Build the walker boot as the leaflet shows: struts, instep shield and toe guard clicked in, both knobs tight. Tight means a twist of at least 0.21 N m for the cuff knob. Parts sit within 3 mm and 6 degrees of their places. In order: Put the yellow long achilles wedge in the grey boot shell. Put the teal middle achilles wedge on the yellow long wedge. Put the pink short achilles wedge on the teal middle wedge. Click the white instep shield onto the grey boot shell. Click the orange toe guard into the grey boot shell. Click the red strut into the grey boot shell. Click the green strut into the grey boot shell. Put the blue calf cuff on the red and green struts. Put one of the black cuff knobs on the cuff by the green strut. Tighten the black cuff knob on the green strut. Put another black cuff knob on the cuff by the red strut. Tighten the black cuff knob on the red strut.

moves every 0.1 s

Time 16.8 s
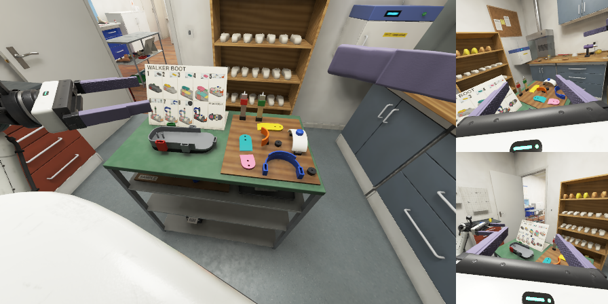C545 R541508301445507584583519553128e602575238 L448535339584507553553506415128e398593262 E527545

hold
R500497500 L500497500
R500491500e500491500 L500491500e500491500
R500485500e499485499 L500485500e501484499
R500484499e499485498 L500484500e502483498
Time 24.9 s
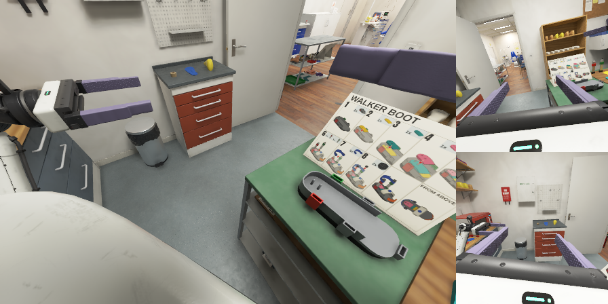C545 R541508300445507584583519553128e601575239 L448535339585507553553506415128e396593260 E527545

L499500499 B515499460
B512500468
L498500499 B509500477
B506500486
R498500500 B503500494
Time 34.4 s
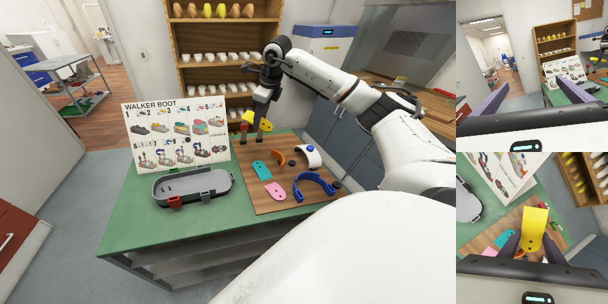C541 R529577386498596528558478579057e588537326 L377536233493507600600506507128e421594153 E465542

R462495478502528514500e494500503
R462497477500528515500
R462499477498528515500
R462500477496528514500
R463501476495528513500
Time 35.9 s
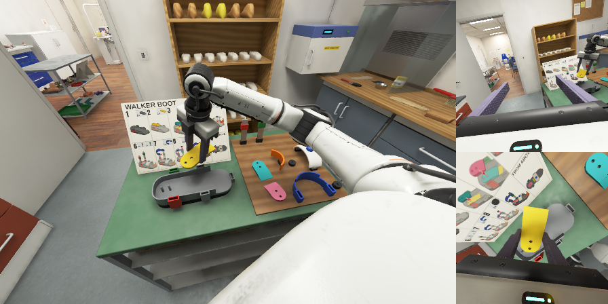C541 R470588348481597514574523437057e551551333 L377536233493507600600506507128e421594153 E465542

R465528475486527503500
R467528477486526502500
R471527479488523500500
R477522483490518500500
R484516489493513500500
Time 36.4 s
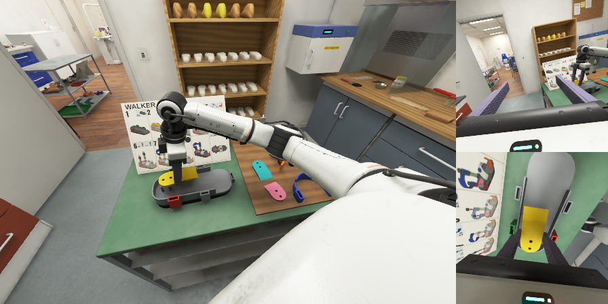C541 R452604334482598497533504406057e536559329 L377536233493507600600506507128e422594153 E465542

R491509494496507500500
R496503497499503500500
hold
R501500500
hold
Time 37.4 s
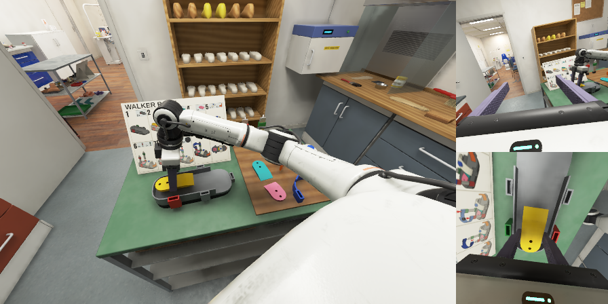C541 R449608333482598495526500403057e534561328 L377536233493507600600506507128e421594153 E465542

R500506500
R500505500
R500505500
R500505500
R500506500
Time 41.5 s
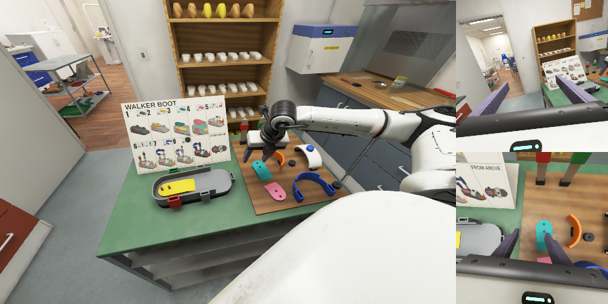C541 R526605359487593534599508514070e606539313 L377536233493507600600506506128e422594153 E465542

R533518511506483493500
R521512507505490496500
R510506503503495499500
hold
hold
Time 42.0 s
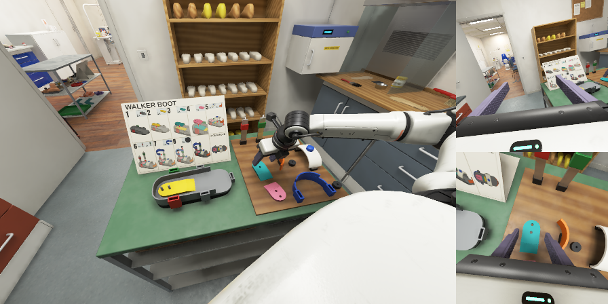C541 R536611363486591539595500533070e613534307 L377536233493507600600506507128e422594153 E465542

hold
hold
R499507500
R499514500500501499500
R500520499
R500522499
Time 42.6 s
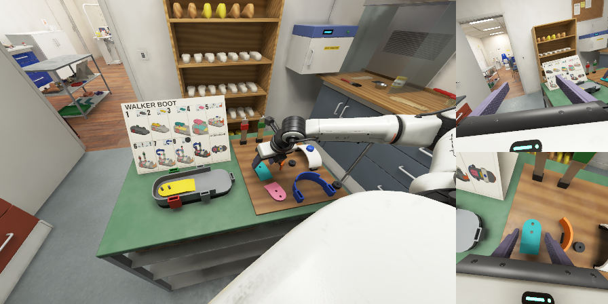C541 R536617363488591539595499531070e611536308 L377536233493507600600506507128e422594153 E465542

R500519499
R500514500
R500507500
hold
hold
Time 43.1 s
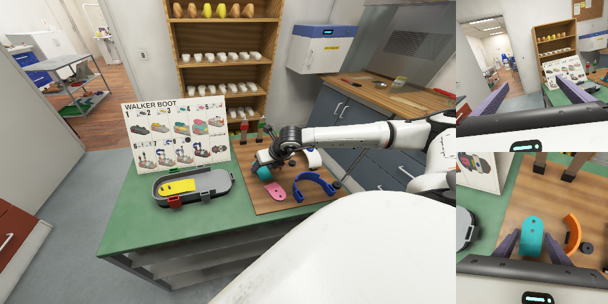C541 R536623362488591539595499532070e610538309 L377536233493507600600506507128e422594153 E465542

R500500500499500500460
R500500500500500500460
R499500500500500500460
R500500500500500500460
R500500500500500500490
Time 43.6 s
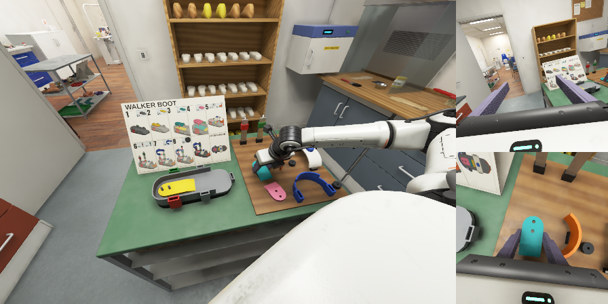C541 R536623362488591538595500531057e610538309 L377536233493507600600506507128e422594153 E465542

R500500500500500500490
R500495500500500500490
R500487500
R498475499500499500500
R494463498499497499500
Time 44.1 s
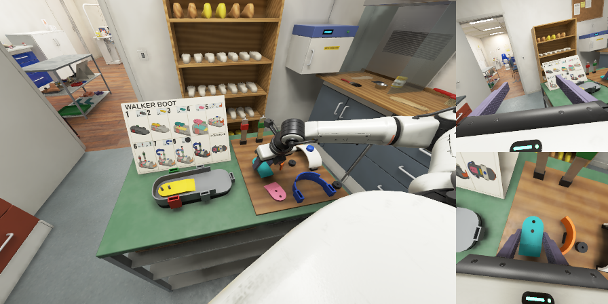C541 R535615362487591538595500532058e611537308 L377536233493507600600506507128e422594153 E465542

R486453496499493497500
R474448491498488496500
R462451487498482495500
R451461484499477494500e463512533
R442473483500473494500e454513536
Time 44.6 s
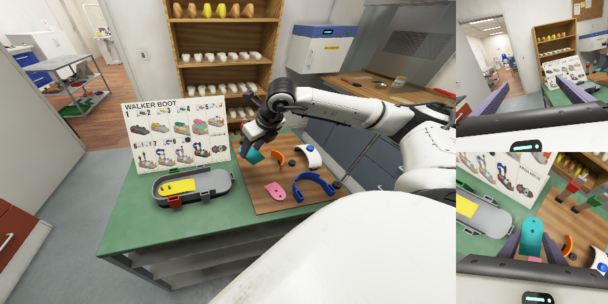C541 R516590356484593532579493560057e602539317 L377536233493507600600506507128e421594153 E465542

R437484482502470494500e449511534
R435493481503470496500
R434498480503469497500
R435505479502469498500
R436512479501469500500
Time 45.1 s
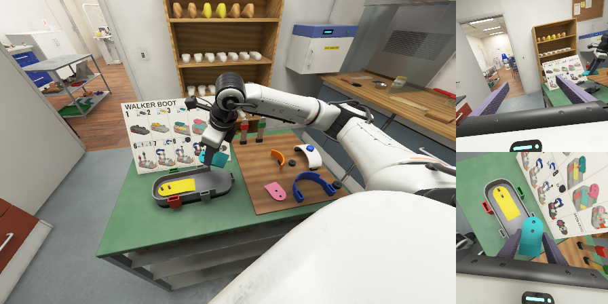C541 R481589345475594524532485593057e573545332 L377536233493507599600506507128e421594153 E465542

R437519479498469502500
R438525478495470503500
R444527480493472505500
R453527482492476506500
R465523486492482506500
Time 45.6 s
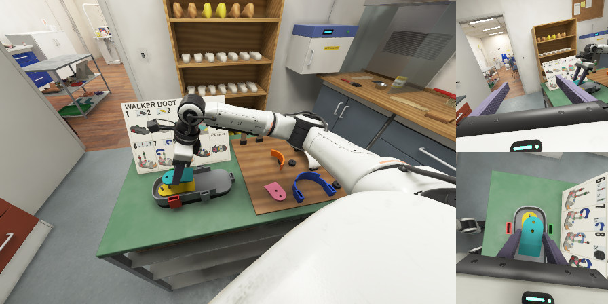C541 R452602333464593497482496598057e551553333 L377536233493507599600506507128e421594153 E465542

R477517491494488505500
R487509496496494503500
R496504498498498502500
hold
hold
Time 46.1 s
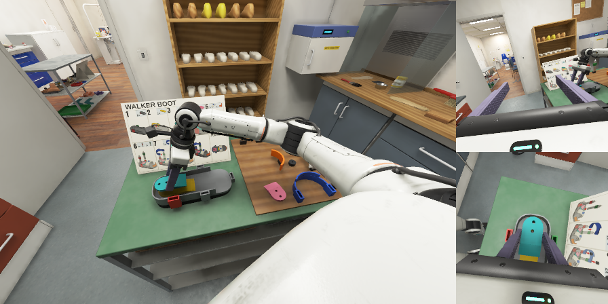C541 R447606331460591489474500597057e547557331 L377536233493507600600506507128e421594153 E465542

hold
R500501501500500500500
R500503501500500501500
R500504501500500503500
R500504502500500503500
R500505501499500502500
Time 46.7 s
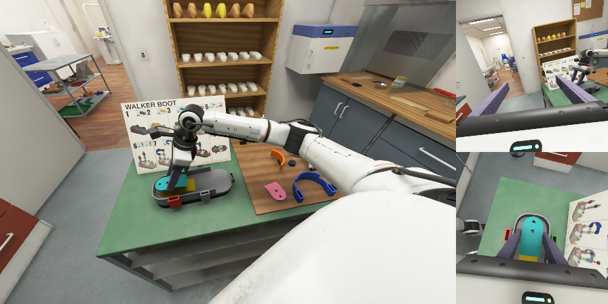C541 R447607332457590489474499597057e549558331 L377536233493507600600506507128e421594153 E465542

R500505500
R500505500
R500505500
R500505500
R500506500
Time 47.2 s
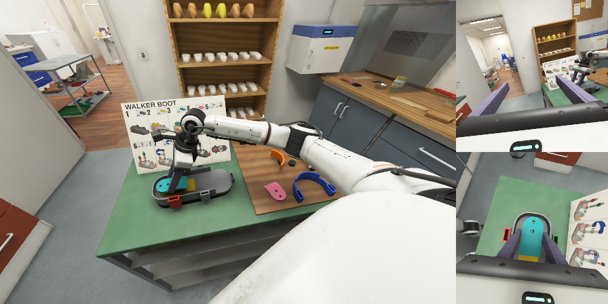C541 R447610332457589488474500597057e550559331 L377536233493507600600506507128e421594153 E465542

R500506500
R500505500
R500505500
R500505500
R500504500
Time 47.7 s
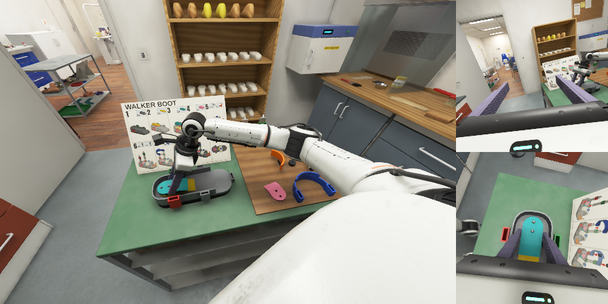C541 R447613332457590489474500597057e550560330 L377536233493507600600506507128e421594153 E465542

hold
hold
R500500500500500500513
hold
hold
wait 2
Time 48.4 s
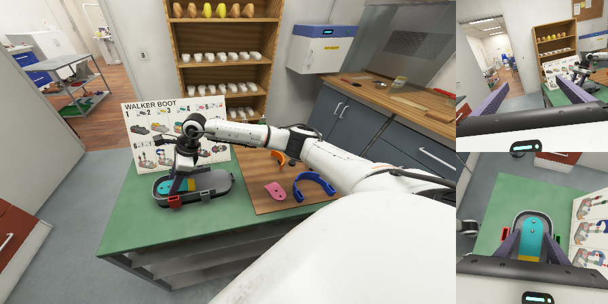C541 R447613332457589488474500597067e550561330 L377536233493507600600506507128e421594153 E465542

hold
R500499500
R500492500
R500483500
R505473501501502499500
R514467501503506497500
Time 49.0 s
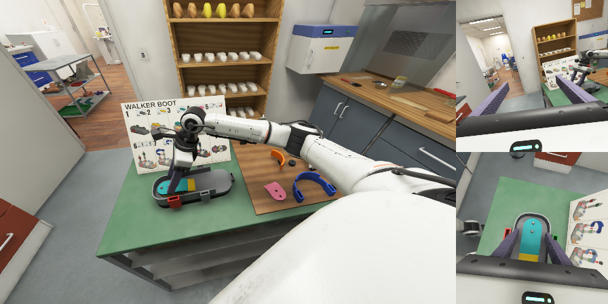C541 R448607332457590489475500597070e550558331 L377536233493507600600506507128e421594153 E465542

R533469503505514493500
R551477504507522490500
R562485505506527491500
R567492504505528493500
R568497503502528495500
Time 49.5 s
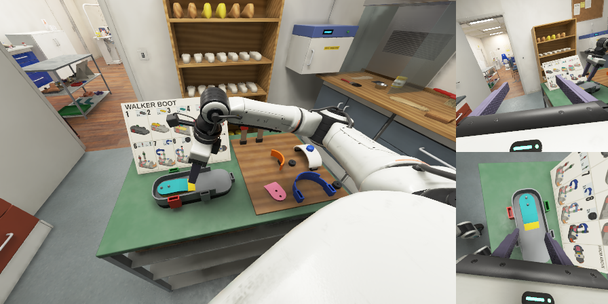C541 R474595334470594514514490598070e567549332 L377536233493507600600506506128e421594153 E465542

R568500502500528496500
R568502501497528497500
R567505500495527498500
R567511499492527497500
R566517498490527497500
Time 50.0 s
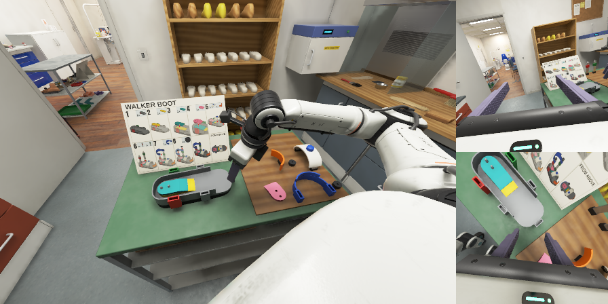C541 R507596335482596522557492582070e596543321 L377536233493507600600506506128e421594153 E465542

R563522497489526497500
R561525497488524496500
R554525497488521495500
R544523497490518494500
R531518498492513495500
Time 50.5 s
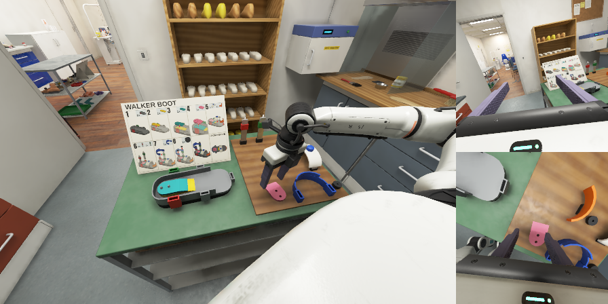C541 R541609334497600505588501547070e613533306 L377536233493507600600506507128e421594153 E465542

R520512499495508497500
R511506499498504498500
hold
hold
hold
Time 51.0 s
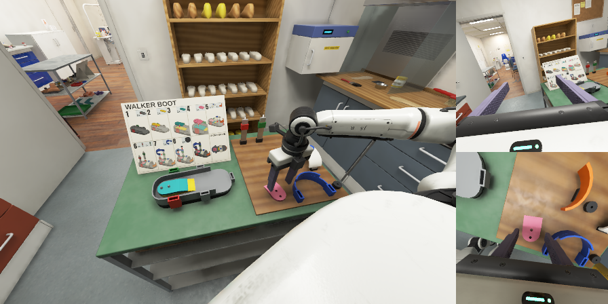C541 R547613333500600500592500540070e615532304 L377536233493507600600506507128e421594153 E465542

R499506500
R499513499
R499519499
R500521499
R499518500
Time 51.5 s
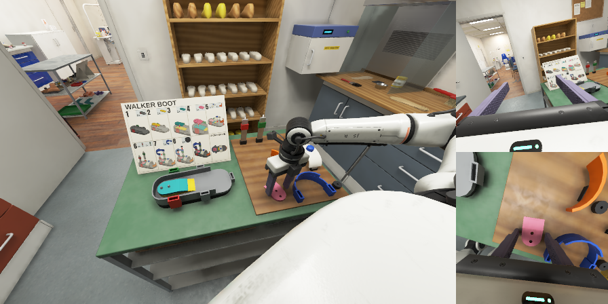C541 R546621333500600500592500540070e614533305 L377536233493507600600506507128e421594153 E465542

R500513500
R500507500
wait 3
R500500501500500500460
R500500500500500500460
R500500500500500500460
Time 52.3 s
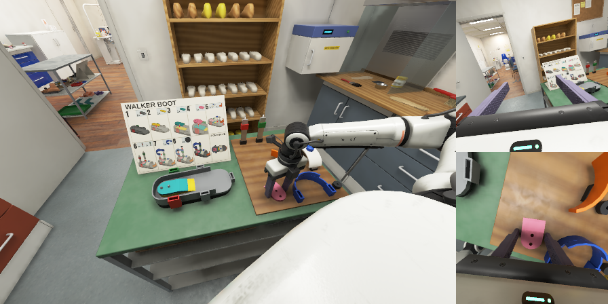C541 R546624333500600500592500540070e613535306 L377536233493507600600506507128e421594153 E465542

hold
hold
hold
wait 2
R500500500500500500460
R500500500500500500490
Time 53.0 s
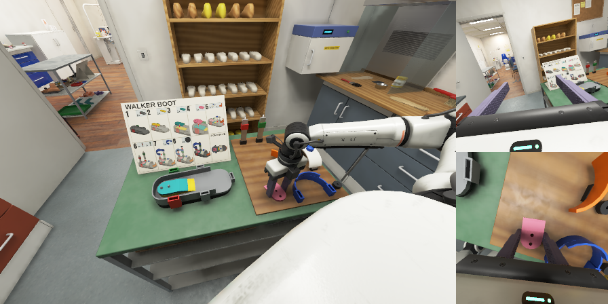C541 R546624333500600500592500540057e613535306 L377536233493507600600506507128e421594153 E465542

R500495500500500500490
R500487500500500500490
R497475500501501500500
R494462500501503500500
R485453501503507501500
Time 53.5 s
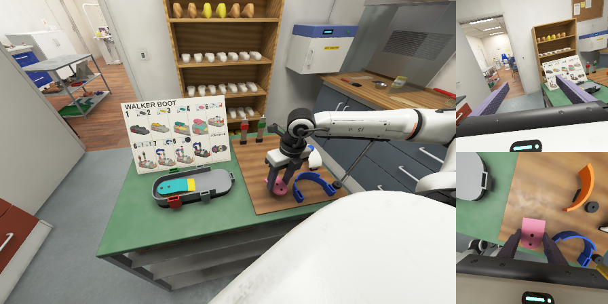C541 R544610333500600502593499537057e614533305 L377536233493507600600506507128e421594153 E465542

R472449501506513502500
R458453502508519504500
R447461503509524507500e467517535
R441472502508527510500e456515538
R437482502506529512500
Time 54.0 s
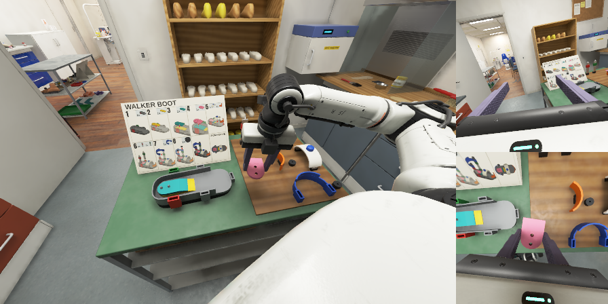C541 R518589334492598519600509496057e600539319 L377536233493507599600506507128e421594153 E465542

R436491501502529513500
R436496501499528513500
R436500500497528512500
R436503499495529511500
R436508498492529509500
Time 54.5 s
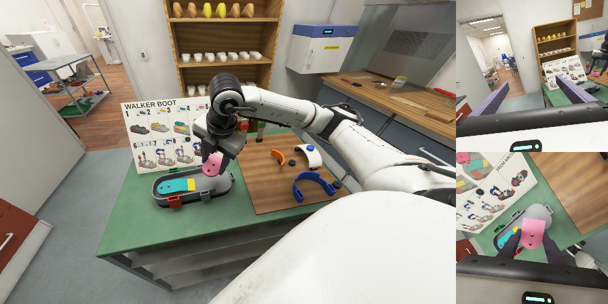C541 R484588334483596520579526445057e568547332 L377536233493507599600506507128e421594153 E465542

R437514498490529507500
R440520498489529503500
R442525498488528499500
R447527497489526496500
R456526497490523494500
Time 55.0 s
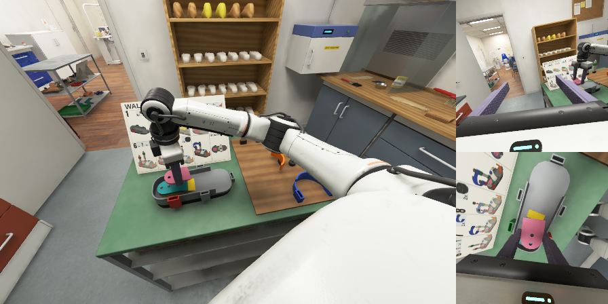C541 R453600332492599506541509409057e534553330 L377536233493507599600506507128e421594153 E465542

R467521498492518494500
R478516499495512495500
R488510500498506497500
hold
R500501501500501500500
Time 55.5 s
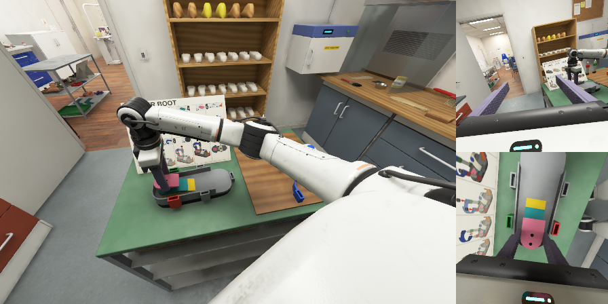C541 R444606331500600500526500404057e518553324 L377536233493507600600506507128e421594153 E465542

hold
hold
R500501500
R500503501
R500505501
R500506500
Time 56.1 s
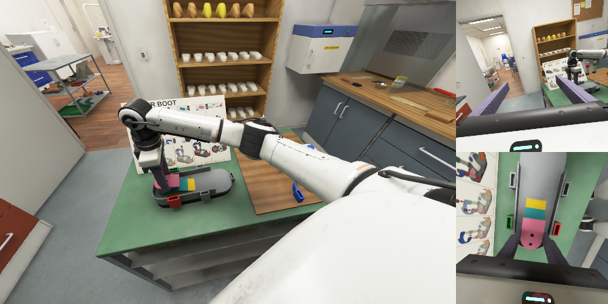C541 R444607331500600500526500403057e518553324 L377536233493507600600506507128e421594153 E465542

R500505500
R499505500500500499500
R500505500
R500505500
R500505500
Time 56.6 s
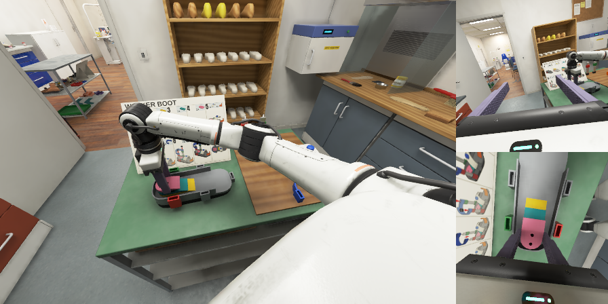C541 R444610331501600500526500403057e518554324 L377536233493507600600506507128e421594153 E465542

R500505500
R500505500
R500506500
R500504500
hold
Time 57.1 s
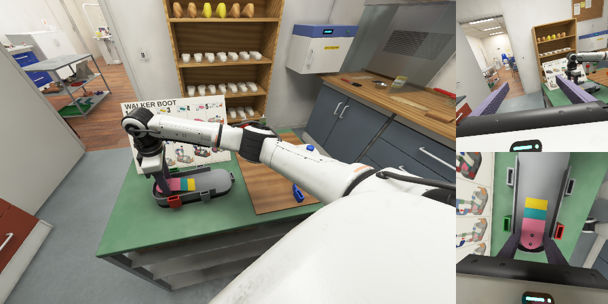C541 R444613331501600500526500403057e518556323 L377536233493507600600506507128e421594153 E465542

hold
R500501500500500500515
hold
hold
hold
hold
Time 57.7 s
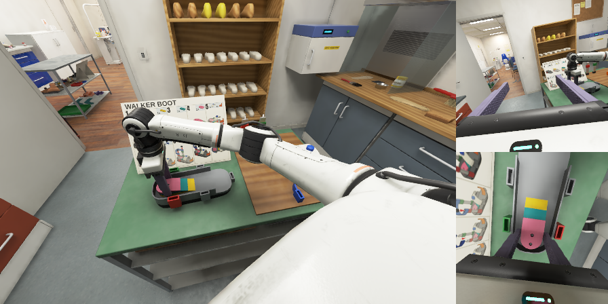C541 R444613331500600500526500403062e518556324 L377536233493507600600506507128e421594153 E465542

hold
R499495500
R499487499
R503477502501499501500
R509468508502496503500
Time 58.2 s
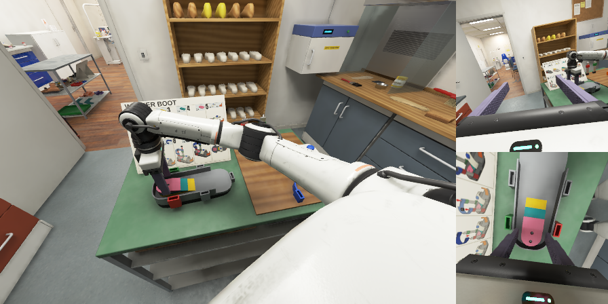C541 R444607331500600501527501404072e518553324 L377536233493507600600506507128e421594153 E465542

R520467520505493505500
R534472532509488506500
R544479539512485507500
R549484540513484505500
R552489539512484502500
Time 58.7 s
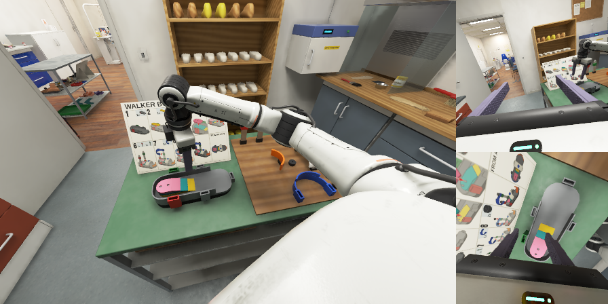C541 R460594346488598515544519412072e544549333 L377536233493507600600506506128e421594153 E465542

R554492537511483499500
R557495534511483497500
R558496532510484495500
R559498529509484493500
R561499527507484491500
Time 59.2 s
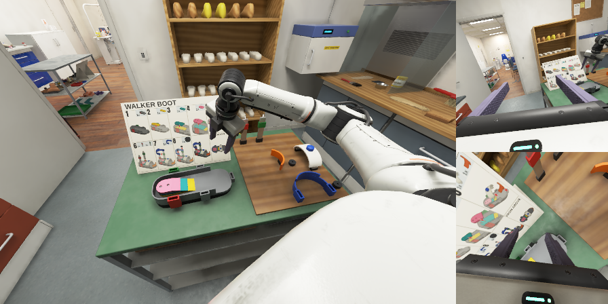C541 R494590367484594532572533439072e576546331 L377536233493507600600506506128e421594153 E465542

R563500524506484490500
R563501521505484489500e546484479
R564501518504484489500e541485477
R564502516503484489500e538487475
R565504513502484488500
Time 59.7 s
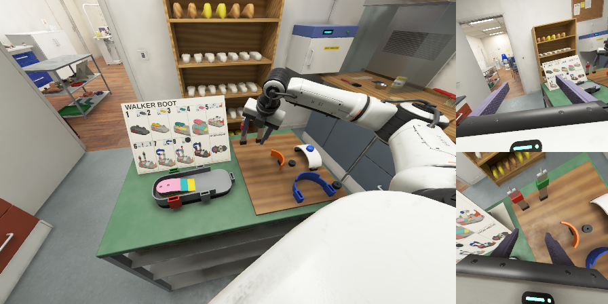C541 R529591378492593536592521466072e600539319 L377536233493507600600506506128e422594153 E465542

R566505510501484489500
R566506507501484490500
R566507505501484491500
R565508502501484492500
R564509500501484494500
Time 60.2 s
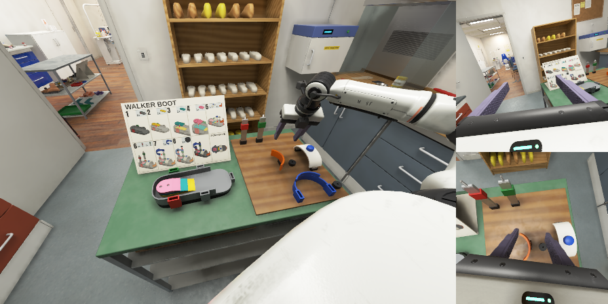C541 R561594382497593537600505493072e616530301 L377536233493507600600506507128e421594153 E465542

R559509499502485496500
R552508497502486498500e515486468
R541506497502489499500
R528504498502492500500
R516503498
